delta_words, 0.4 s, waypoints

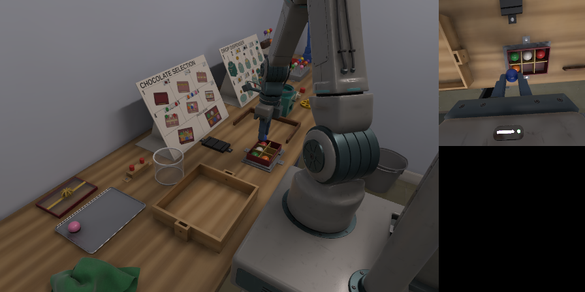R 180 502 825, 0 100 0, 51 0 86, 25. Base. Camera 636, 3 56 83, 100 -6 0

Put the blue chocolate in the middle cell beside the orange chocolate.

R right 45 down 43 away 35 cw 4 close 2 B500500500
